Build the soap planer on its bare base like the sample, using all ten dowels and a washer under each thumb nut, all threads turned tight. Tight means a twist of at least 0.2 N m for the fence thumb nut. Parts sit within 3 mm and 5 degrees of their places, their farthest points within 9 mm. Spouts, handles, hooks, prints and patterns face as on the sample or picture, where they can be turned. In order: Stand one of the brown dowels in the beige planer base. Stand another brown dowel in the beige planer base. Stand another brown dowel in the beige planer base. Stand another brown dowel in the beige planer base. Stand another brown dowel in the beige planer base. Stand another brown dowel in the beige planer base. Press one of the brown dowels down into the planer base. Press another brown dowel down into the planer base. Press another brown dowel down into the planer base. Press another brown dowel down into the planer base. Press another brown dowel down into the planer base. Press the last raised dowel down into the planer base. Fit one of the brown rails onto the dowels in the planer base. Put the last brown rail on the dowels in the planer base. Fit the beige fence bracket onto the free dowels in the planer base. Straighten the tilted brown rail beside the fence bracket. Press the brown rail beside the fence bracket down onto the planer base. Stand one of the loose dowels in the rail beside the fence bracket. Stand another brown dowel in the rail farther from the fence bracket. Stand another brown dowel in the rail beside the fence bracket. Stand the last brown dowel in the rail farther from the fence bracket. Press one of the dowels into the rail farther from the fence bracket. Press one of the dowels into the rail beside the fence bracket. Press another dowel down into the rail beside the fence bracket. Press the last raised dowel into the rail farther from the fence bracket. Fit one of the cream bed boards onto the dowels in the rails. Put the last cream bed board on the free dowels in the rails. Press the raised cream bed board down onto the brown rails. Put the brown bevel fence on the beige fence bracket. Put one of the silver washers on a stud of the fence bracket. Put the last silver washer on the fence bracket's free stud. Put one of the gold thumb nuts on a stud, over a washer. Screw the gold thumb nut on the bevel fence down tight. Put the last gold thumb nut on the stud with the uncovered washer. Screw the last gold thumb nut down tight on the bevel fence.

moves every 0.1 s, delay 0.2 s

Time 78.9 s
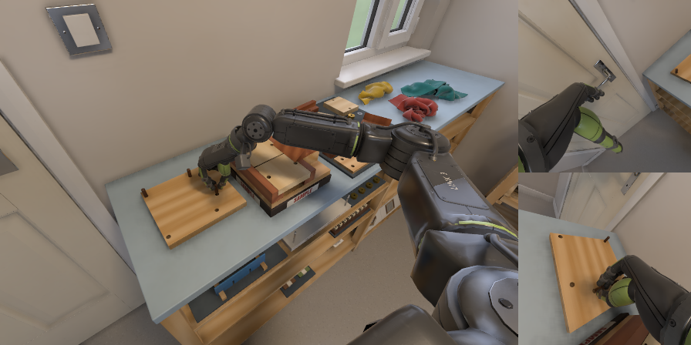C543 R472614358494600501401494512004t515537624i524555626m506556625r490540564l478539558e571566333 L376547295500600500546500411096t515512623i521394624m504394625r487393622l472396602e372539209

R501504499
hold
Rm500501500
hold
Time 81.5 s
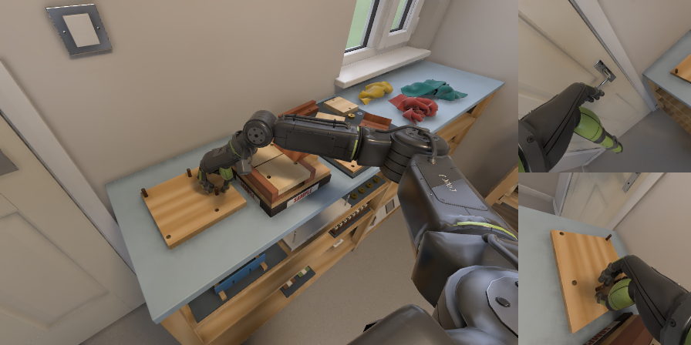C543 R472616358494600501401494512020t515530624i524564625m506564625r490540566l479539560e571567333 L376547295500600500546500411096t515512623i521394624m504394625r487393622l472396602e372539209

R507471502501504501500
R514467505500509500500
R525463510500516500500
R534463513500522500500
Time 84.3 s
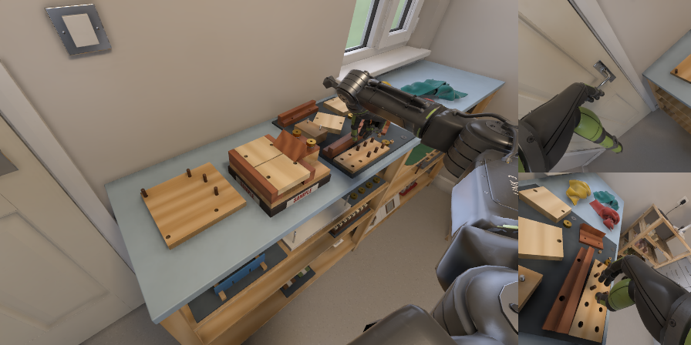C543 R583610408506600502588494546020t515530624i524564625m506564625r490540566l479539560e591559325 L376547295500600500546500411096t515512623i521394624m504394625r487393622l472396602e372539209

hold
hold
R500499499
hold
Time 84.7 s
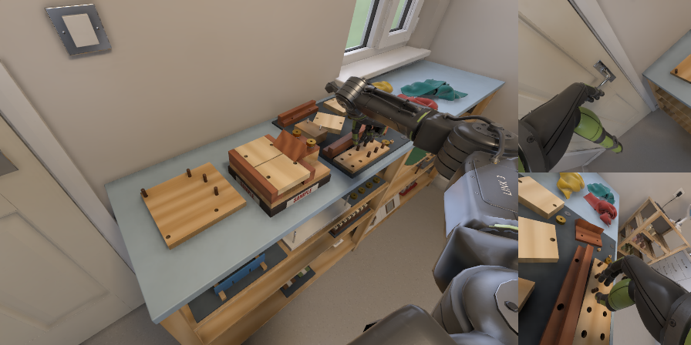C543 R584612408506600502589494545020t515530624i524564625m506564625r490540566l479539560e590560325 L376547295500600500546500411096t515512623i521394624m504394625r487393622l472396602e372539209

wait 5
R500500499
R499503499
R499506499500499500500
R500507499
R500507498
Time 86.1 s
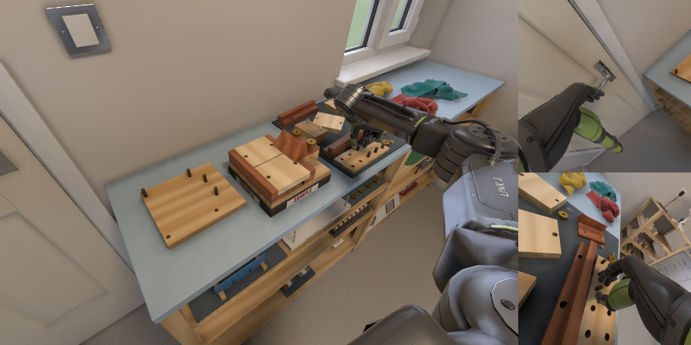C543 R584617408506600502589494546020t515530624i524564625m506564625r490540566l479539560e590562325 L376547295500600500546500411096t515512623i521394624m504394625r487393622l472396602e372539209

hold
hold
hold
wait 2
R499498499
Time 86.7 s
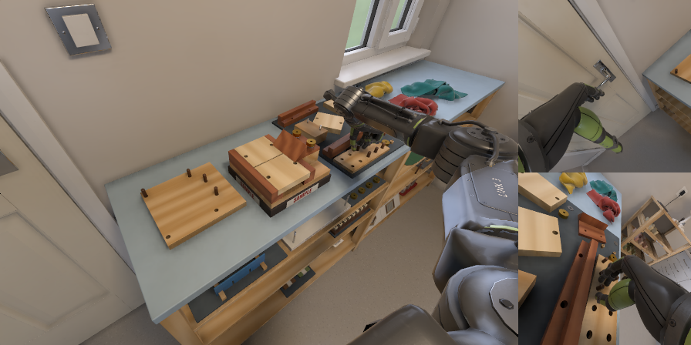C543 R583618408506600502589494546020t515530624i524564625m506564625r490540566l479539560e590562325 L376547295500600500546500411096t515512623i521394624m504394625r487393622l472396602e372539209

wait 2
R500498499
hold
Rt500505500i500495500m500495500
hold
Rt500505500i500495500m500495500
Rt500501500i500499500m500499500
Rt500504499i500498499m500498499r500500498l500500499
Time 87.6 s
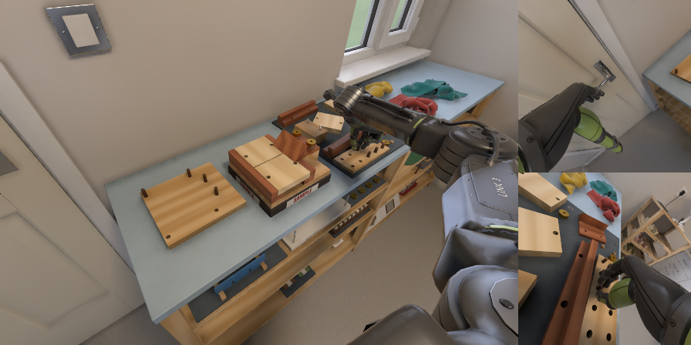C543 R583618408506600502589494546010t515534624i524559625m506559625r490540566l479539560e590562325 L376547295500600500546500411096t515512623i521394624m504394625r487393622l472396602e372539209

Rt500503500i500497500m500498500r501500500l500499500
Rt500504499i500498499m500498499r500500499l500500499
Ri500498500r500500498l500501498
Ri500499500m500499500r499500500l500501500
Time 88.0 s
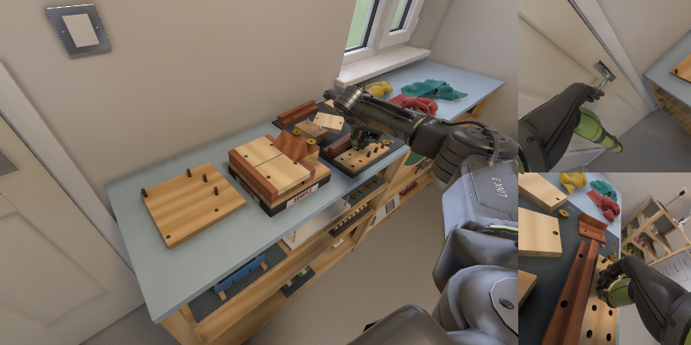C543 R583618408506600502589494546005t515537624i524557625m506557625r490540566l479539559e590562325 L376547295500600500546500411096t515512623i521394624m504394625r487393622l472396602e372539209

Rt500503499m500499500r500500499l501500499
Rr500500498l501500499
Ri499498499m500498499l500500498
Rt500502500r500501497l500500498
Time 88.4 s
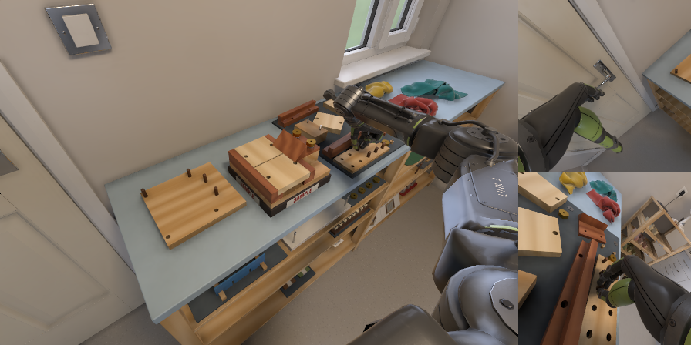C543 R583618408506600502589494546003t516539624i524557625m506557625r490540563l479539557e590562325 L376547295500600500546500411096t515512623i521394624m504394625r487393622l472396602e372539209

Rl500501498
Ri500499500m500499500
R500498499
R500495499t500503499
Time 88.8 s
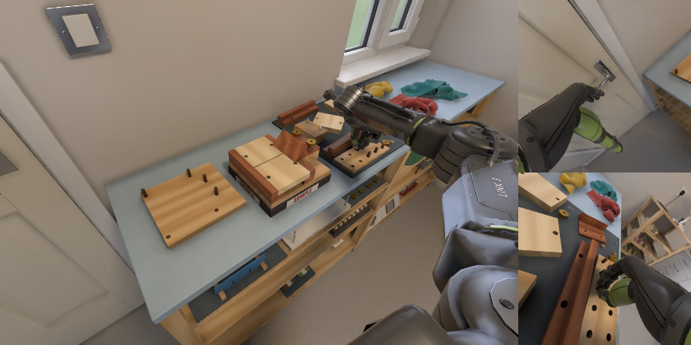C543 R583618408506600502589494546003t515538624i523556625m506557625r490541561l478540555e590562325 L376547295500600500546500411096t515512623i521394624m504394625r487393622l472396602e372539209

R500490499i500498499m500498499
R498482498500499500500
R494476495500496500500e507489496
R484472490500490500500
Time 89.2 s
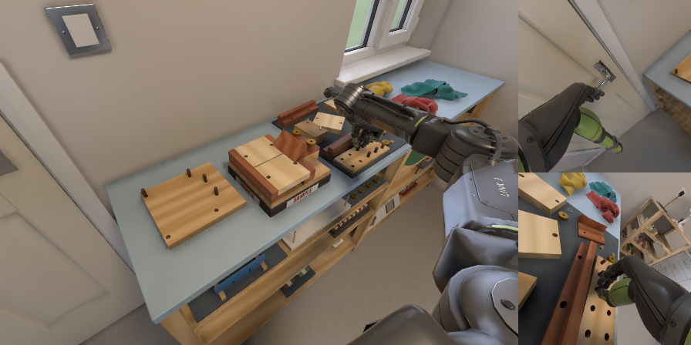C543 R583614408506600502588494546003t515538624i524556625m506557625r490541561l478540555e590561325 L376547295500600500546500411096t515512623i521394624m504394625r487393622l472396602e372539209

R474469484500483500500
R467468479500477500500
R463469476500474500500
R460471475500473500500
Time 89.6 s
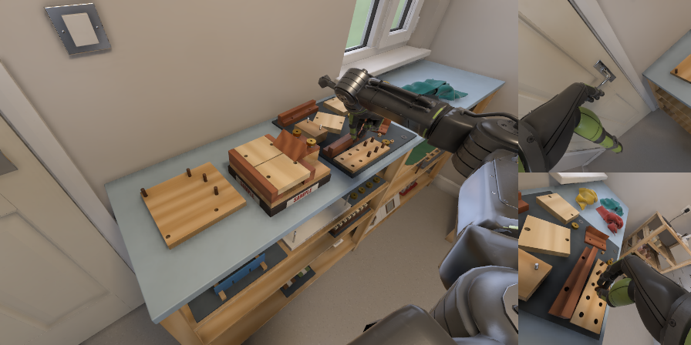C543 R573601402506600504575493565003t515538624i524556625m506557625r490541561l478540555e597556321 L376547295500600500546500411096t515512623i521394624m504394625r487393622l472396602e372539209

R458473475500473500500
R458473475499472501500
R457474475499471501500e505492496
R457476474500471501500e502492496
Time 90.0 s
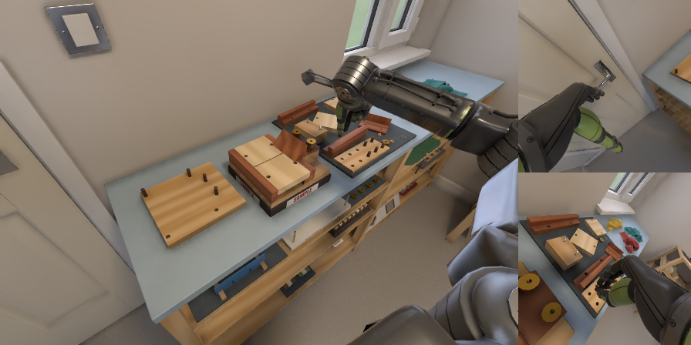C543 R555589392504600505543494590003t515538624i524556625m506557625r490541561l478540555e601553317 L376547295500600500546500411096t515512623i521394624m504394625r487393622l472396602e372539210

R456479474500471501500e501495499
R455485473499470500500e499497501
R454490473499469500500
R454497473500469500500
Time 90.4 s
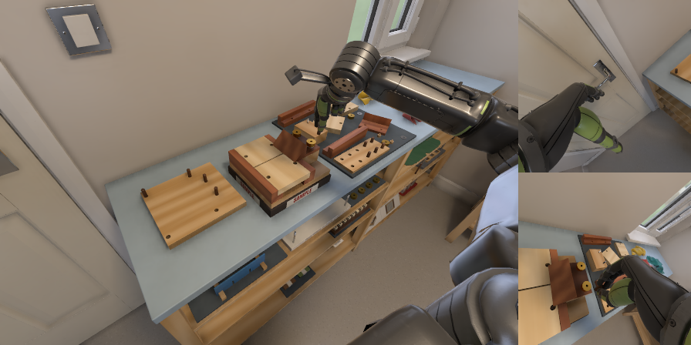C543 R536581381501600506500494600003t515538624i524556625m506557625r490541561l478540555e602551317 L376547295500600500546500411096t515512623i521394624m504394625r487393622l472396602e372539210

R455503473500469501500
R455507473500469501500
R455511473500469501500
R455515473500470501500
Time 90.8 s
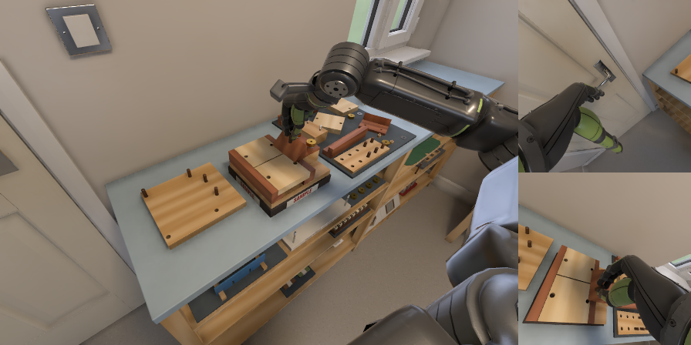C543 R516582369498600506455494589003t515538624i524556625m506557625r490541561l478540555e599552319 L376548295500600500546500411096t515512623i521394624m504394625r487393622l472396602e372539210

R456517474499470500500e484504513
R457520474500471500500e482505513
R458523475500472501500e478508514
R461528476500473501500
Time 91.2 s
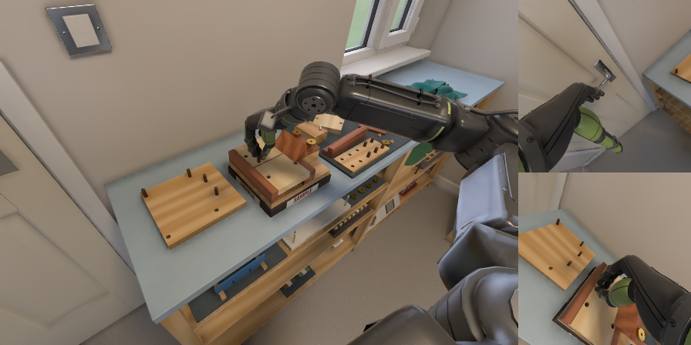C543 R496590358496600504420494560003t515538624i524556625m506557625r490541561l478540555e592554325 L376547295500600500546500411096t515512623i521394624m504394625r487393622l472396602e372539210

R464531479500475500500
R468531481500478500500
R472529483500481501500
R480525488500486501500
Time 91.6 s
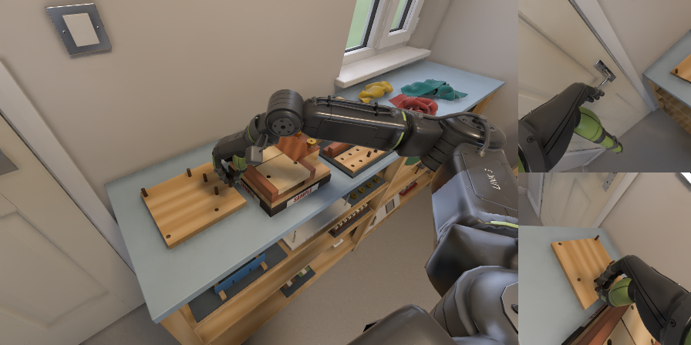C543 R480603349495600502404495527003t515538624i524556625m506557625r490541561l478540555e581560330 L376547295500600500546500411096t515512623i521394624m504394625r487393622l472396602e372539210

R488520492500491500500
R495514496
R499509498
R501503499500500501500
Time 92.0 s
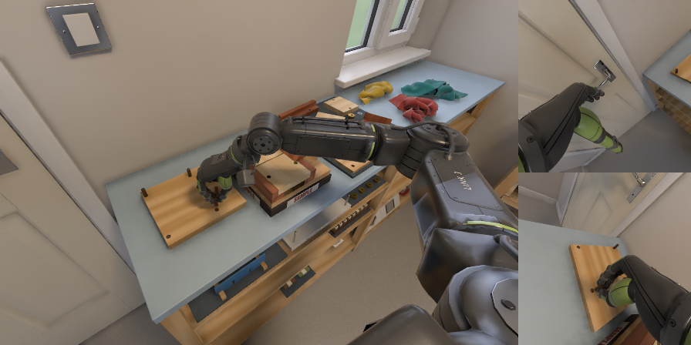C543 R474612345495600501401494512003t515538624i524556625m506557625r490541561l478540555e576565332 L376547295500600500546500411096t515512623i521394624m504394625r487393622l472396602e372539209

R501500500
hold
hold
hold
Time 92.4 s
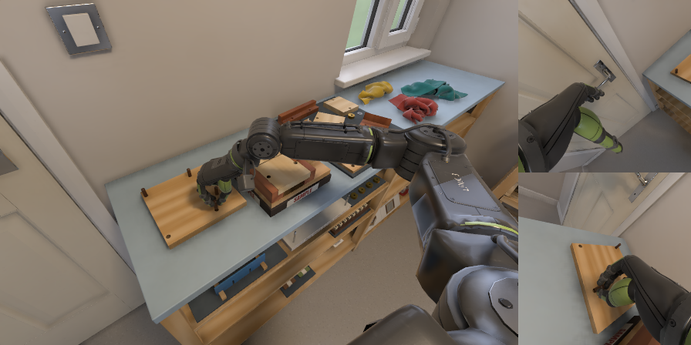C543 R474613345494600501401494512003t515538624i524556625m506557625r490541561l478540555e576565332 L376547295500600500546500411096t515512623i521394624m504394625r487393622l472396602e372539209

hold
hold
R502499500
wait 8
R500501498502500498500
R499502498504500496500t501503499
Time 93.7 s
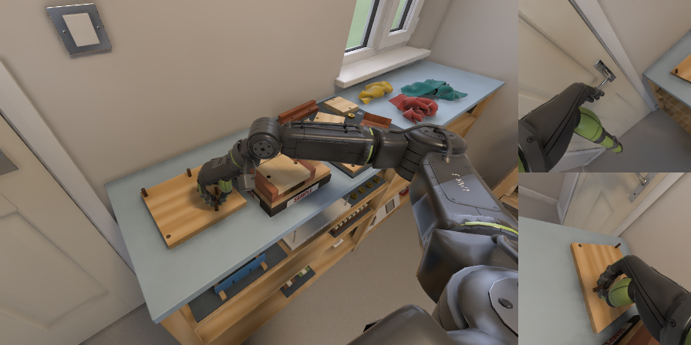C543 R474613345494600501401494512003t515538624i524556625m506557625r490541561l478540555e576565332 L376547295500600500546500411096t515512623i521394624m504394625r487393622l472396602e372539209

R499504498
R500504499
R501504499
R501503499
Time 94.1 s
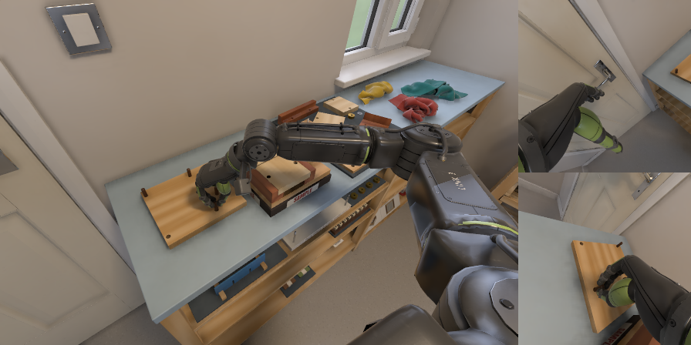C543 R474615345497600504401497512003t516539624i524556625m506557625r490541561l478540555e575565332 L376547295500600500546500411096t515512623i521394624m504394625r487393622l472396602e372539210

hold
hold
hold
Rt500501500i500499500m500499500
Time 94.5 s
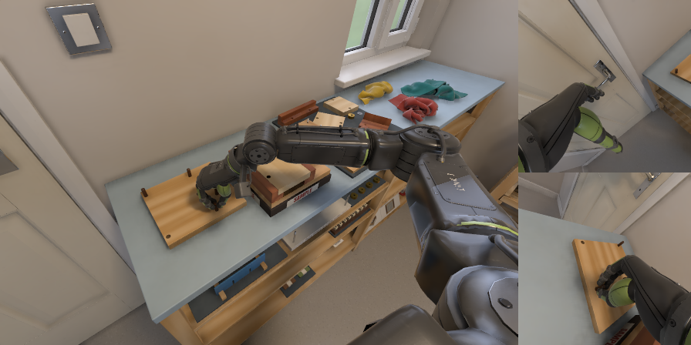C543 R474616345497600504401497512002t516539624i524556625m506556624r490541561l478540555e574566332 L376547295500600500546500411096t515512623i521394624m504394625r487393622l472396602e372539210

Rt500501500i500501500m500501500
Rt500498500i500502500m500502500
R501500500t500496500i500505500m500505500
Rt500493500i500507500m500507500r500500501l500500501
Rr500500502l500499502
Rt499496501m500503501l501498503
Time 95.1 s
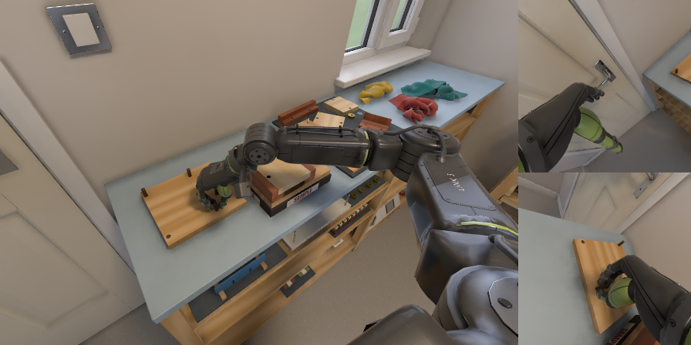C543 R474616345497600504401497512011t516535624i524560625m506561624r490541561l478540555e574566332 L376547295500600500546500411096t515512623i521394624m504394625r487393622l472396602e372539210

Ri500501501r500500502l501499503
Rt499499500r500500502
Rr500500502
Rl500500501
Rr500499501
Rr500499501
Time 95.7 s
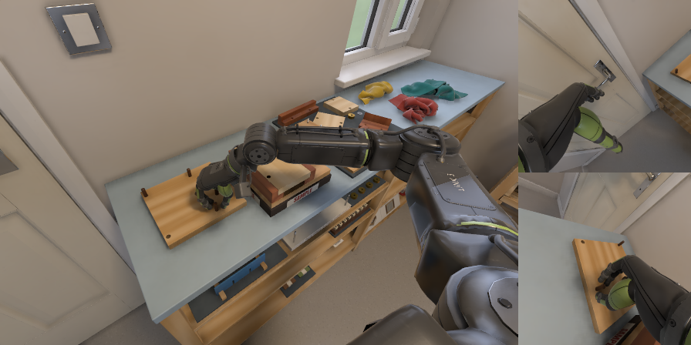C543 R474616345497600504401497512018t515530624i524564626m506564625r490541565l479539559e574566332 L376547295500600500546500411096t515512623i521394624m504394625r487393622l472396602e372539209

R501494499
R501485499
R505476501e505488500
R513470505500502500500e511484498
R524468510500505500500e519485494
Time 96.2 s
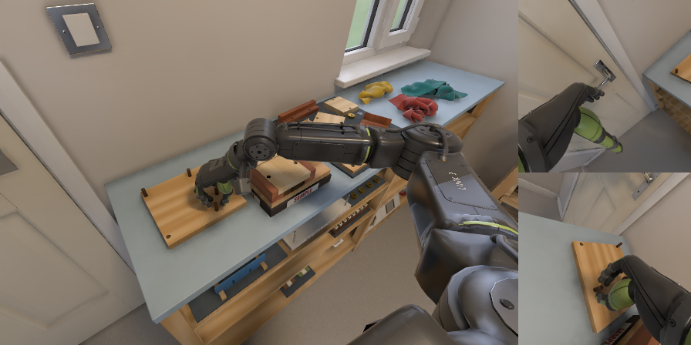C543 R474611345497600504401497512018t515530624i524564626m506564625r490540566l479539560e575564332 L376547295500600500546500411096t515512623i521394624m504394625r487393622l472396602e372539209

R535468515499507500500e528487489
R542469519499508501500e532487485
R545472520500508500500e532488483
R546475521500509500500e529490482
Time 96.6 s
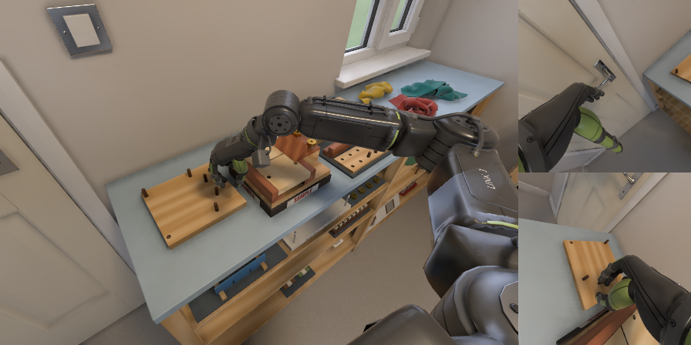C543 R488598351497600504402496521018t515530624i524564626m506564625r490540566l479539560e586558328 L376548295500600500546500411096t515512623i521394624m504394625r487393622l472396602e372539209

R547479521499509500500e530492480
R548481522500509500500
R549484522500510500500
R550486522500510501500
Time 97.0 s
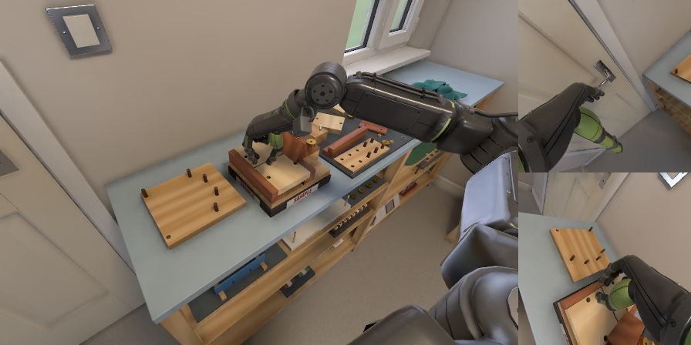C543 R508588361497600504406496534018t515530624i524564626m506564625r490540566l479539560e599554319 L376547295500600500546500411096t515512623i521394624m504394625r487393622l472396602e372539209

R550490522500510501500
R550494522499510500500
R550498523499510500500
R550503523500510500500
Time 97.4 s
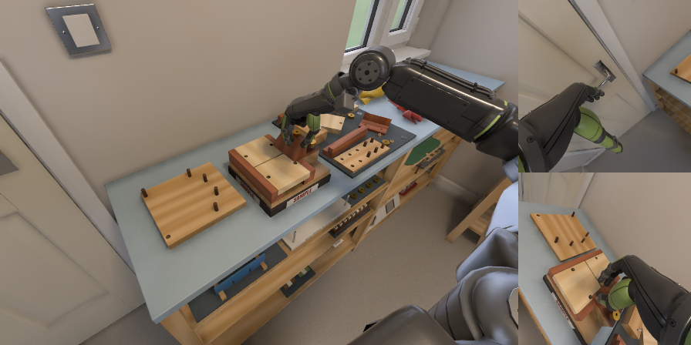C543 R532584372496600504413495550018t515530624i524564626m506564625r490540566l479539560e608553310 L376547295500600500546500411096t515512623i521394624m504394625r487393622l472396602e372539210

R550509522500510500500
R549513521500509500500
R548518521500509500500
R546521521501509500500
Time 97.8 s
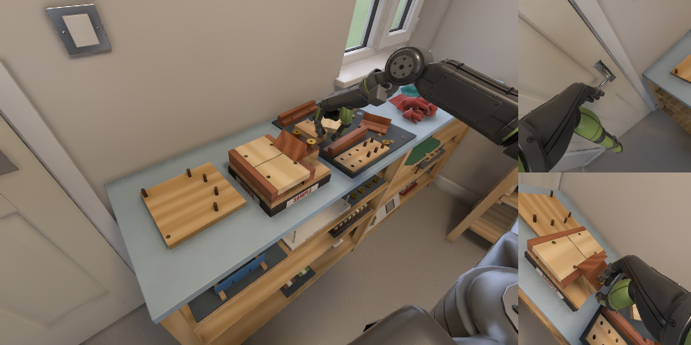C543 R551588381497600504420495560018t515530624i524564626m506564625r490540566l479539560e613553304 L376547295500600500546500411096t515512623i521394624m504394625r487393622l472396602e372539210

R546522521501509500500
R545522520500509500500
R545522520500510500500
R543521520501509500500
